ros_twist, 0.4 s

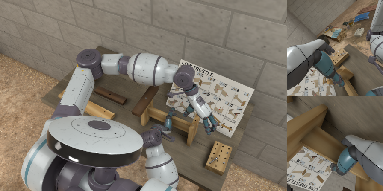R 676 20 99, 98 8 17, 17 2 -99, 24, tips 22 29 150, 30 81 151, 6 66 151. L 602 -142 218, 0 0 -100, 22 98 0, 119, tips 22 13 152, 30 -129 154, 6 -127 155. Base. Camera -73 -300 1222, 53 36 -77, 51 -86 -4

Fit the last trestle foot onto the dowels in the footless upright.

right_twist: {linear: {x: 0.000, y: 0.000, z: 0.000}, angular: {x: 0.00, y: 0.00, z: 0.00}}
right_gripper: {position: 0.009}
right_thumb: {thumb_x: 0.000, thumb_y: 0.000, thumb_z: 0.000}
right_index: {index_x: 0.000, index_y: 0.000, index_z: 0.000}
right_middle: {middle_x: 0.000, middle_y: 0.000, middle_z: 0.000}
left_twist: {linear: {x: 0.015, y: 0.037, z: 0.012}, angular: {x: 0.00, y: 0.00, z: 0.11}}
left_gripper: {position: 0.118}
left_thumb: {thumb_x: 0.000, thumb_y: -0.007, thumb_z: 0.002}
left_index: {index_x: -0.001, index_y: 0.012, index_z: 0.002}
left_middle: {middle_x: 0.000, middle_y: 0.010, middle_z: 0.000}
cmd_vel: {linear: {x: 0.000, y: 0.000}, angular: {z: 0.000}}
